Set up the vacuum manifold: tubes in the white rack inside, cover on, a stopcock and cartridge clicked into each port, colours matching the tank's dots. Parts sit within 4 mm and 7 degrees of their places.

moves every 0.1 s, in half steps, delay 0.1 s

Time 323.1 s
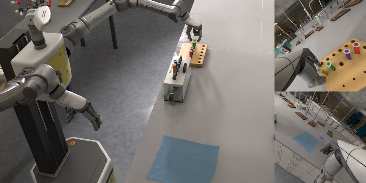C538 R429724496500600500596500472104t509490633i525612635m507613635r489613631e326710501 L564785733500600500404500528017t515472634i516426636m507453580r489457571e454718754

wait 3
L498498500
hold
L498498498
hold
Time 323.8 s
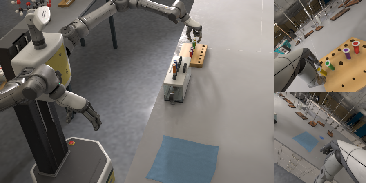C538 R429724496500600500596500472104t509490633i525612635m507613635r489613631e326710501 L564785733500600500404500528017t515472634i516426636m507453580r489457571e454718753

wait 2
L496500500t501496500i500504500
L498502498t501495500i500506500
Lt501495500i500506500
Lt501496500i501506500
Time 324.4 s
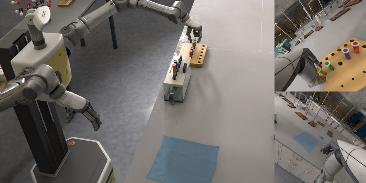C538 R429724496500600500596500472104t509490633i525612635m507613635r489613631e326710501 L564785733500600500404500528011t515469634i516430636m507453580r489457571e454718753

Lt501496500i501506500
L496498502t501496500i501506500
Lt500496500i500506500
Lt500499500i500503499
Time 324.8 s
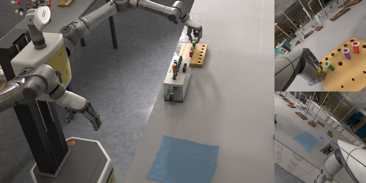C538 R429724496500600500596500472104t509490633i525612635m507613635r489613631e326710501 L564785733500600500404500528004t516465634i517436636m507453580r489457571e454718753

Lt500494498i501508497m500500499r500500499
Lt501487496i502513495m500500496r500500497
Lt501488496i502511496m500500497r500500498
Lt500497499i500503499m500501500r500500501
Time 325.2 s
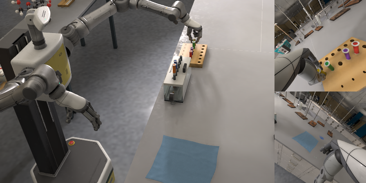C538 R429724496500600500596500472104t509490633i525612635m507613635r489613631e326710501 L564785733500600500404500528003t516464634i517438635m507453578r489456570e454718753

Lt500501501i500499501m500500502
Lt500502501i500498501m500500502
Lt500502500i500498500
Lm500500501
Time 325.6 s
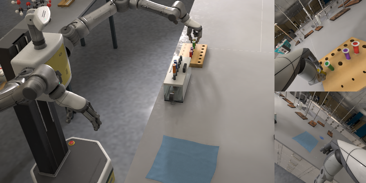C538 R429724496500600500596500472104t509490633i525612635m507613635r489613631e326710501 L564785733500600500404500528005t516466635i517436636m507453579r489457571e454718753

Lt499503500i499497500
Lt499506500i499492500
Lt499504500i499493500
Lt500501500
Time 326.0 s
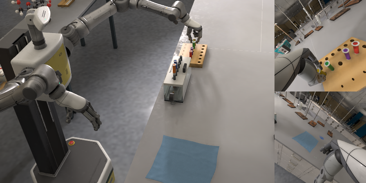C538 R429724496500600500596500472104t509490633i525612635m507613635r489613631e326710501 L564785733500600500404500528012t515470635i517432636m507453580r489456571e454718753

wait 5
L498498502
hold
L498498502
L498498502
hold
hold
